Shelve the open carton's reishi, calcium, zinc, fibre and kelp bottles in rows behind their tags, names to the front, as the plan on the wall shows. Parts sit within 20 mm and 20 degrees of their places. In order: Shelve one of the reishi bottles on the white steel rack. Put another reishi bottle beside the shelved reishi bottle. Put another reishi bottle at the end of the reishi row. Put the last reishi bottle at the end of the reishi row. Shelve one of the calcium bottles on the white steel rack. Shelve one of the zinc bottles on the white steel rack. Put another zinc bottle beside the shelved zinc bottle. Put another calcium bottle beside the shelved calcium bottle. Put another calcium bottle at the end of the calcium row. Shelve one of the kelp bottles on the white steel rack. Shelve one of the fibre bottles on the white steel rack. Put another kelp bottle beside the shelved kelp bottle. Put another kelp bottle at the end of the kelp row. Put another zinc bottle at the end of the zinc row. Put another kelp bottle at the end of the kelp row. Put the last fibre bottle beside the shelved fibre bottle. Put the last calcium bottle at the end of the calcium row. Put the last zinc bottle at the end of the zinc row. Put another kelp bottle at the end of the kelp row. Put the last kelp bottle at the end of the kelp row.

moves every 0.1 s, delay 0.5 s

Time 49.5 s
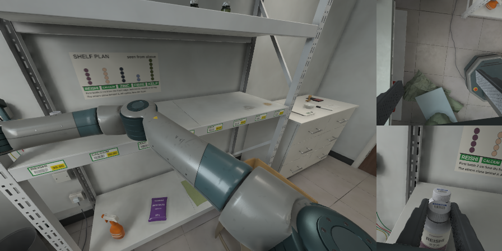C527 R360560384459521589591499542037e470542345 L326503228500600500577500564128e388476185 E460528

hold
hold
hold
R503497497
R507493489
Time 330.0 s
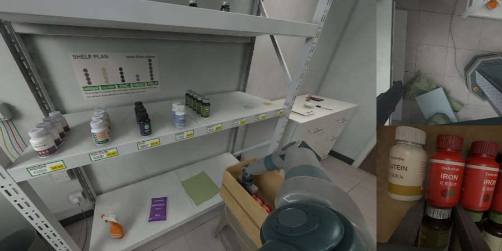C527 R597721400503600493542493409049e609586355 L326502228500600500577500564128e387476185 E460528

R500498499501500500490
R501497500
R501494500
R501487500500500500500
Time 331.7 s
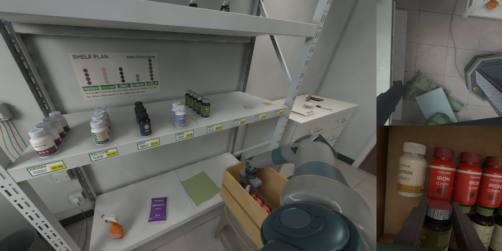C527 R600708401503600494542493409041e616576352 L326502228500600500577500564128e387476186 E460528

R506458513512489498500
R505449515515486498500
R504442516517485498500
R501438516519484498500
R498436515519484498500e528466468
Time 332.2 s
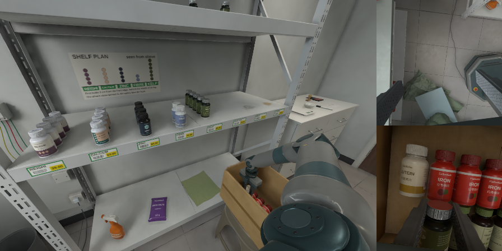C527 R600705402504600496544495410041e617574351 L326502228500600500577500564128e387476185 E460528

R494436513520483498500e527470465
R492437511520483498500
R489437509520483498500
R486438507520483498500
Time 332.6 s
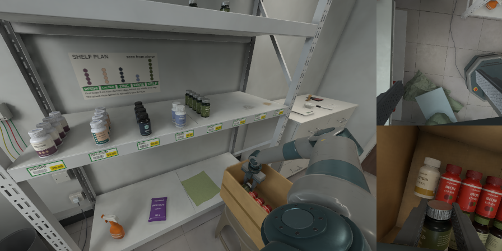C527 R602691407506599512556507417041e625564345 L326502228500600500577500564128e387476185 E460528

R483438505520484498500
R481439504520484499500
R479441503520483500500e517486464
R478442502520483501500e516491464
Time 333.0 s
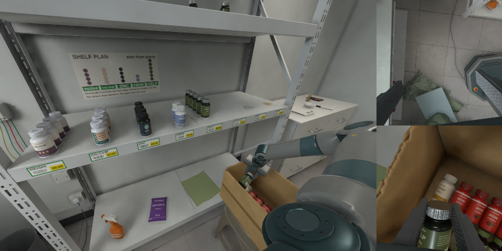C527 R601672412504594533570521432041e634554334 L326502228500600500577500564128e387476186 E460528

R477444501519482501500e515493465
R477445501519482502500e514495465
R477446501518481503500e511496469
R477447502518481503500
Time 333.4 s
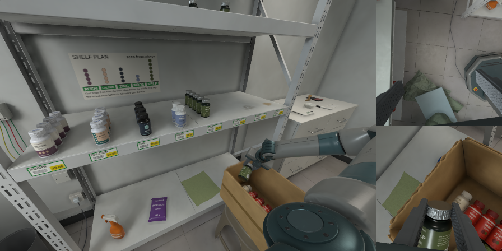C527 R596653414499585553581532451041e640546323 L326502228500600500577500564128e387476186 E460528

R476447502518480504500
R476448502517480504500
R475448502517480504500
R475448503516480504500
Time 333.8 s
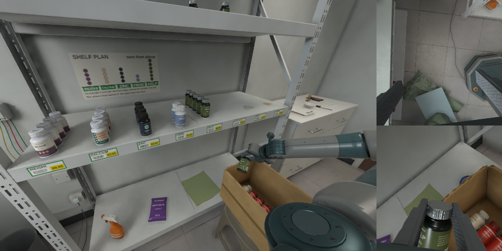C527 R589635415487572568588540475041e645543312 L326502228500600500577500564128e387476186 E460528

R475448503516479504500
R475448503516479504500
R474447503516479504500
R474447502515479504500
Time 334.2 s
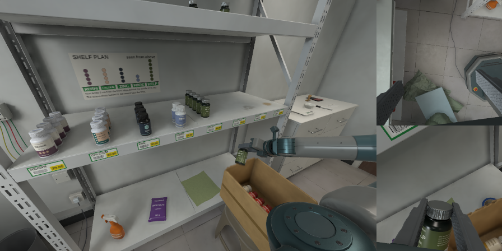C527 R582619416469557576589546502041e648542303 L326503228500600500577500564128e387476186 E460528

R474447502515479504500
R474448501515479504500e497499510
R474448500516479504500
R474447500516479503500
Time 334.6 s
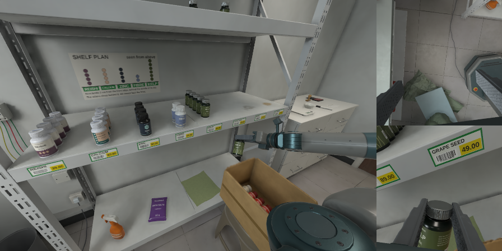C527 R574603418450542576584546529041e648541300 L326503228500600500577500564128e387476186 E460528

R474447500516479503500
R474448500515479503500
R473450500515479503500
R473452501515479503500
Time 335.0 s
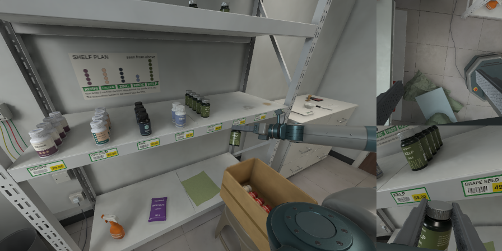C527 R566587419432528568572543555041e648540301 L326503228500600500577500564128e387476186 E460528

R472455503515479503500
R471459506515479503500
R469466510516479502500
R468474513516479502500
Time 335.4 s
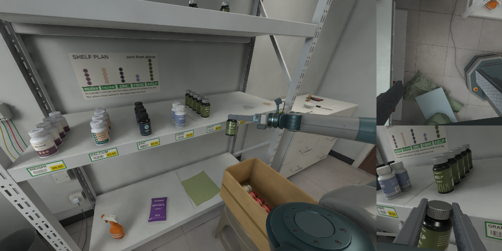C527 R557571419417516554556534576041e646540307 L326502228500600500577500564128e387476186 E460528

R467484517515481502500
R468495520513483501500
R472508521511486501500
R478518520508490500500
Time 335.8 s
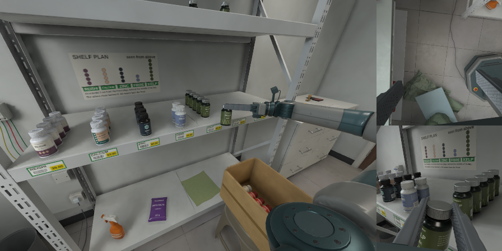C527 R549557420406506535535521591041e642544318 L326502228500600500577500564128e387476186 E460528

R485522516
R491519511
R495512505501499500500
hold
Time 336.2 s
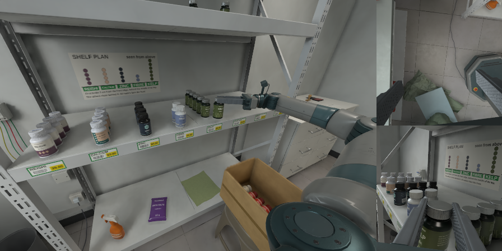C527 R539551425401501514514506599041e633552335 L326502228500600500577500564128e387476186 E460528

hold
hold
hold
hold
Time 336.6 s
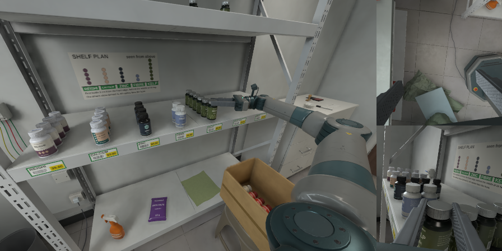C527 R533557431400500505505499600041e624558346 L326502228500600500577500564128e387476185 E460528

hold
hold
R500498498
hold
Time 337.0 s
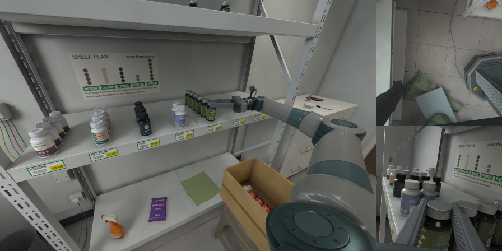C527 R532559432400500505505499600041e623559347 L326502228500600500577500564128e387476185 E460528

hold
R500498498500500500514
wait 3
R503497498
R510495497
R520489497
R531483497
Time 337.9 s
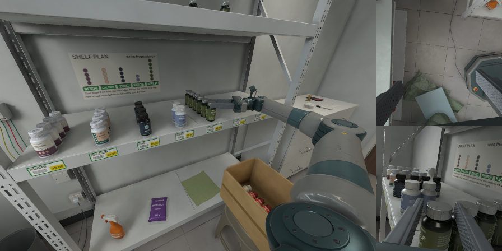C527 R533559432400500505505499600055e623558347 L326502228500600500577500564128e387476185 E460528

R539474496500500500540
R543465495
R540460487500500500540
R534459473500500500532
R526464466
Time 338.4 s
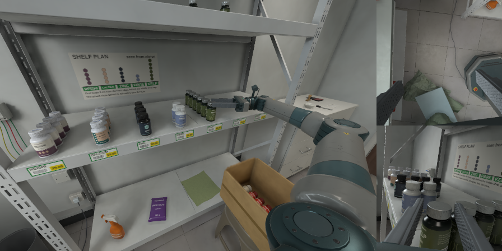C527 R536557432400500505505499600055e624558346 L326502228500600500577500564128e387476185 E460528

R517473469
R510483479
R504491489
hold
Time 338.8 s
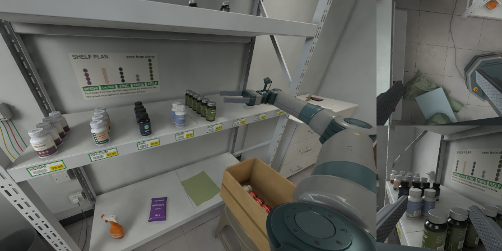C527 R549547430400500505505499600124e627556343 L326502228500600500577500564128e387476185 E460528

hold
hold
hold
hold
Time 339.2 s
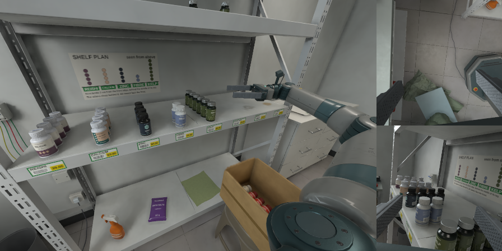C527 R554539422400500505505499600128e633551335 L326502228500600500577500564128e387476186 E460528

hold
hold
hold
hold
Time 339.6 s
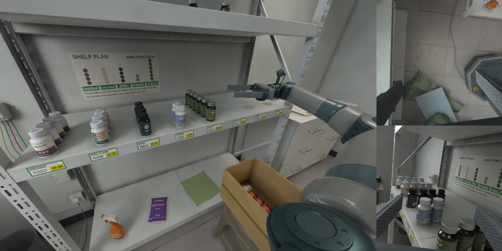C527 R555539421400500505505500600128e633551334 L326502228500600500577500564128e387476186 E460528

hold
hold
hold
hold
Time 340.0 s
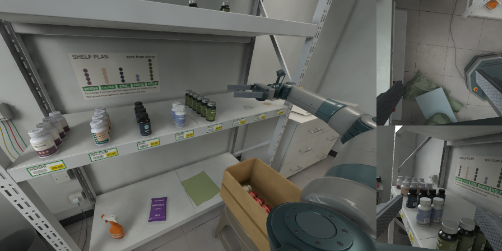C527 R555539421400500505505500600128e633551334 L326502228500600500577500564128e387476186 E460528

hold
hold
hold
hold
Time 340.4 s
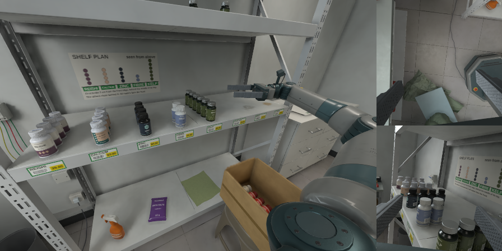C527 R555539421400500505505499600128e633551334 L326502228500600500577500564128e387476186 E460528

done
